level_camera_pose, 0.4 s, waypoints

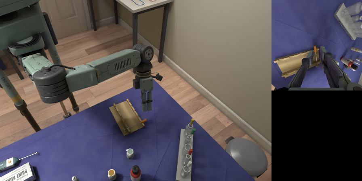R 47 704 542, 7 92 -38, 33 -38 -86, 20. Base. Camera 802, 0 74 67, 100 0 0
R512676385507592462533462414020 B500500500

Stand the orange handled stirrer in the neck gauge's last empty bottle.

R511679385498592461541466416020
